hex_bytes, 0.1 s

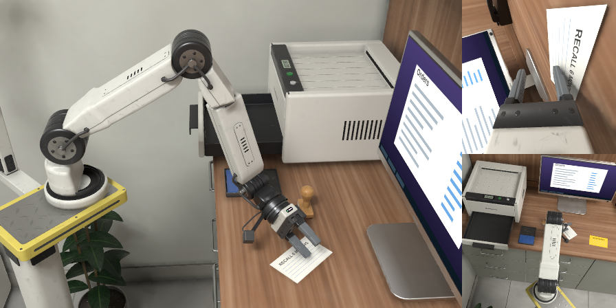R 168 774 800, 64 39 -67, -26 92 29, 45. Camera 811, 0 55 83, 100 0 0

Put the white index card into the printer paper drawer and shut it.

84F85174D800800800516
